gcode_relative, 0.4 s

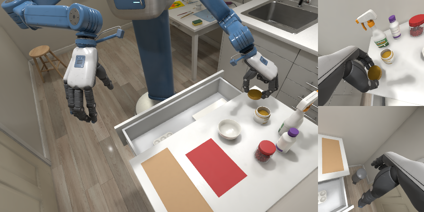R 807 95 470, 0 0 -100, 100 0 0, 136, tips 21 -15 175, 30 148 177, 6 149 178, -18 150 173, -40 147 146. L 466 702 259, 1 0 -100, -28 -96 0, 55, tips 21 -26 177, 34 -104 178, 9 -101 178, -14 -60 80, -31 -59 73. Camera 1196 475 945, -62 -25 -74, -24 96 -12

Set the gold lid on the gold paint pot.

T1 G91 G1 X0.2 Y0.3 Z-0.2
T2 G91 G1 X25.9 Y9.8 Z29.6 A0.3 B0.0 C14.9 S39.9
